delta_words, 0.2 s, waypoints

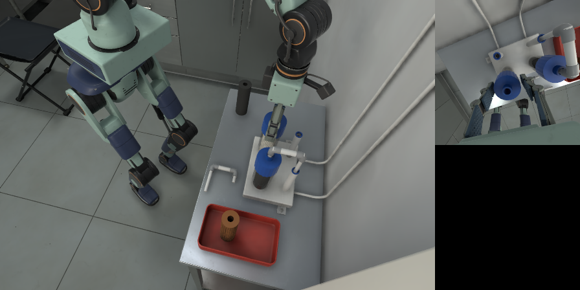R 159 556 424, 1 100 0, -33 0 -95, 68. Base. Camera 709, 2 84 54, 100 -2 0

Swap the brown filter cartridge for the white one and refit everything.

R right 0 ccw 18 B500500500
